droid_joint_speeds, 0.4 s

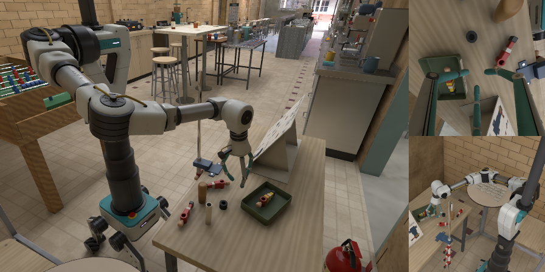R joints 76 12 -92 84 73 -75 -59, 613 96 74, 7 13 -99, -68 73 5, 44, tips 0 -28 199, 24 14 199, -25 14 199. Torso joints 373. Base. Camera 871 -547 661, -48 72 -50, 83 56 2

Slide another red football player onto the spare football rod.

[0.08, -0.02, -0.16, 0.15, 0.07, -0.04, -0.99, 0.75, 0.000, 0.000, 0.000, 0.000, 0.000, 0.000, 0.000, 0.000, 0.000, -0.001, 0.000, 0.000, 0.000]
